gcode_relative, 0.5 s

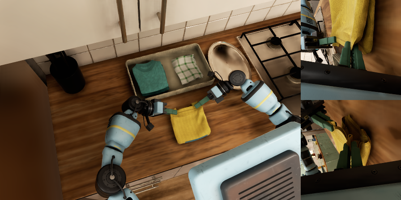R 610 -52 962, -18 85 -50, 32 -43 -84, 4. L 608 66 963, -18 -85 -50, 32 43 -85, 4. Base. Camera 262 283 1944, 40 -12 -91, -28 -96 1

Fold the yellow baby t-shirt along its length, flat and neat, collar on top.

T1 G91 G1 X2.5 Y0.8 Z-7.1 A-1.0 B3.0 C-1.1 S1.7
T2 G91 G1 X1.9 Y0.0 Z-6.2 A0.6 B3.0 C1.5 S1.9
